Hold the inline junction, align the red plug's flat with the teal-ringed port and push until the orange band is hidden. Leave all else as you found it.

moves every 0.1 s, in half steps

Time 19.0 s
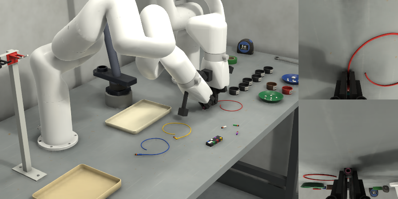C524 R547683651543577547426500567011e480581568 L554685659500600500574500432004e526548721

hold
hold
hold
R500498500 L500498500
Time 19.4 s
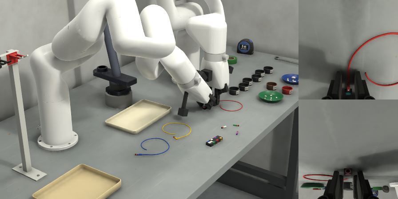C524 R547683651543577547426500567027e480581568 L554685659500600500574500432020e526548721

R499492499 L501492501
R497482497499500501500 L503484503
R493466493497500503500 L505468506
R485454487493500507500 L509452510
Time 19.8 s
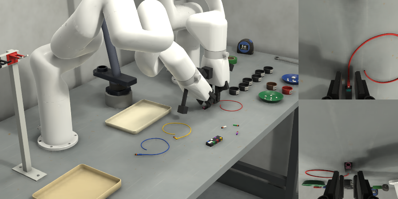C524 R546680650543577547426500567027e477576570 L554682660500600500574500432020e522549727

R476448476487500512500 L515440516
R474440472484500515500e355366662 L520436522e449536584
R477428472485500513500e351402636 L520438522
R477436469488502514500e376442584 L518444519
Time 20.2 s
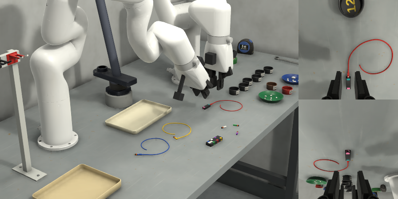C524 R542669646536585539426501567027e454553594 L558669663500600499574499432020e512556743

R480456478491500511500 L513460515
R488474484493500507500 L511474509
R493490493
hold
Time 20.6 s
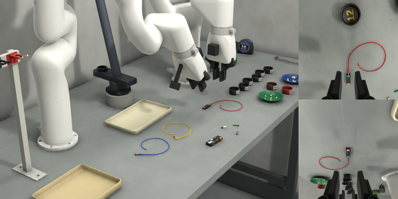C524 R539662642532588535426500567027e443549599 L560664665500600500574500432020e508559748

hold
hold
L500498500
hold
hold
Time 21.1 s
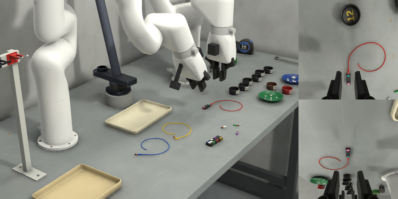C524 R539663642532588535426500567027e443549599 L560663665500600500574500432020e508559748

hold
hold
hold
hold
